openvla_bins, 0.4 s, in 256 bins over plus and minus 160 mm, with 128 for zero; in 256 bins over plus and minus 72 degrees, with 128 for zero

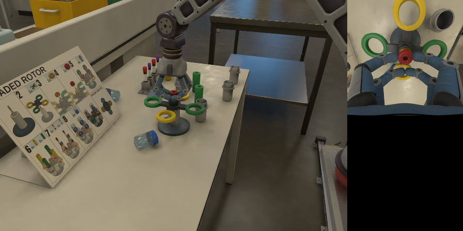R -4 -61 1000, 0 85 53, 98 11 -18, 25, tips 18 -19 131, 18 21 131, -18 7 131, -18 -7 131. Base. Camera 601, 0 -85 -52

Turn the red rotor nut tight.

137 127 129 128 70 93 77 128 121 129 128 135 128 128 138 128 128 118 128 128 128 128
